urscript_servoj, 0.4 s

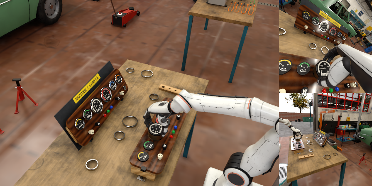R joints 10 -22 131 -25 41 13, 489 -91 110, -1 0 -100, 91 -41 0, 75, tips 21 17 177, 34 113 178, 8 114 178, -15 60 80, -31 59 73. Torso joints 391. Base. Camera 210 843 1114, 29 -72 -62, -92 -40 3
servoj([0.1823, -0.3784, 2.2950, -0.4442, 0.7122, 0.2235])
rq_move(114)
set_thumb([0.021, 0.017, 0.177])
set_index([0.034, 0.113, 0.178])
set_middle([0.008, 0.114, 0.178])
set_ring([-0.015, 0.060, 0.080])
set_little([-0.031, 0.059, 0.073])
set_torso([0.391])
set_base([0.000, 0.000, 0.0000])

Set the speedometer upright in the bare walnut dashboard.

servoj([0.1852, -0.3687, 2.3193, -0.4361, 0.6705, 0.2358])
rq_move(142)
set_thumb([0.023, 0.055, 0.170])
set_index([0.032, 0.093, 0.175])
set_middle([0.009, 0.095, 0.174])
set_little([-0.030, 0.059, 0.073])
